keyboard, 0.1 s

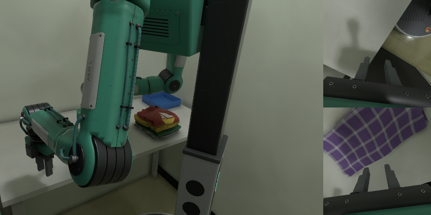R -274 529 890, -2 100 -1, 92 2 40, 34. L -355 528 632, -3 100 2, 86 3 -51, 34. Base. Camera 603, 3 38 92, 100 -9 0

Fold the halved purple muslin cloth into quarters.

B 0 -1 0.8
